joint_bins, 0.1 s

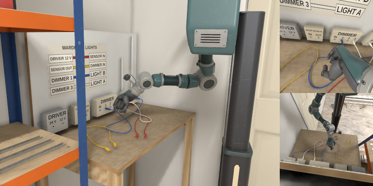R joints -7 31 -22 112 4 -57 78, 460 -153 82, 18 42 -89, 84 -53 -8, 11, tips 17 28 107, 17 66 108, 6 44 74, -10 40 66, -21 39 59. Torso joints 915. Base. Camera 19 924 442, 28 -94 -21, -96 -29 2

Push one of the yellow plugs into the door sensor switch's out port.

134 133 117 127 139 137 115 29 128 128 128 128 128 128 128 128 128 128 128 128 128 128 128 128 128 128 128
